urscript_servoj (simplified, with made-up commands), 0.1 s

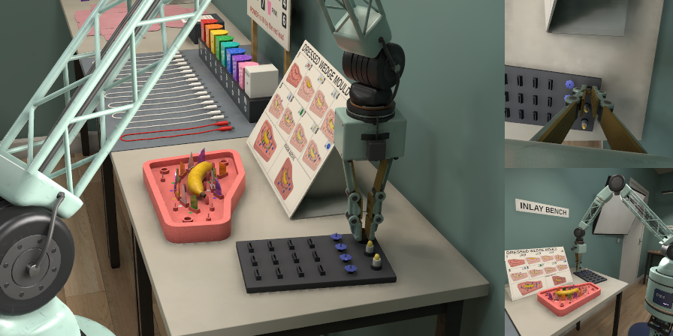R joints 62 41 107 0 32 -54, 376 -662 848, 0 0 -100, -15 -99 0, 12. Torso joints 76. Base. Camera -959 -50 1653, 87 -25 -42, -28 -96 0
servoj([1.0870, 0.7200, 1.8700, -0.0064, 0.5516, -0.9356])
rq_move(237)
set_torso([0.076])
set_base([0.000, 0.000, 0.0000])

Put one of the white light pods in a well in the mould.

servoj([1.0863, 0.6992, 1.8658, -0.0062, 0.5762, -0.9352])
rq_move(255)
set_base([0.000, 0.000, -0.0001])
